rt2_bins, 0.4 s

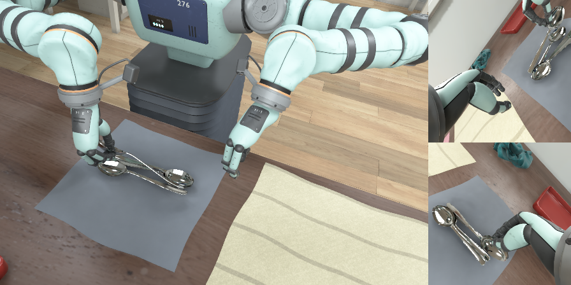R 541 61 74, -43 11 -90, 90 11 -42, 0, tips 12 34 104, 16 44 105, 4 44 104. L 491 289 101, 0 0 -100, -98 21 1, 22, tips 13 -22 104, 18 -57 105, 3 -57 105. Base. Camera 876 344 519, -69 -18 -70, -34 94 9

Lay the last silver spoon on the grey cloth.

0 130 126 121 142 130 109 255 128 128 128 128 126 127 128 128 128 128 128 128 128 128 128 185 128 128 128 128 128 128 128 128 128 128 128 128
